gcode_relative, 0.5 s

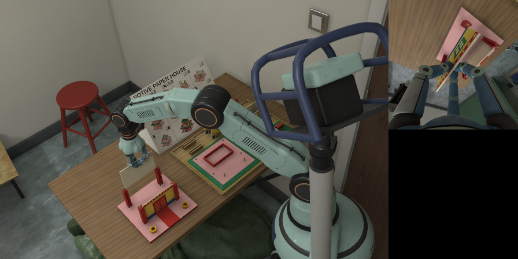R 624 -40 212, 1 1 -100, -86 50 0, 0, tips 0 -9 146, 5 4 146, -5 4 146. Base. Camera -25 842 1376, 29 -66 -69, -94 -32 -10

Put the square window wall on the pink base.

G91 G1 X0.1 Y-0.6 Z-13.1 A0.0 B0.0 C0.0 S33.9
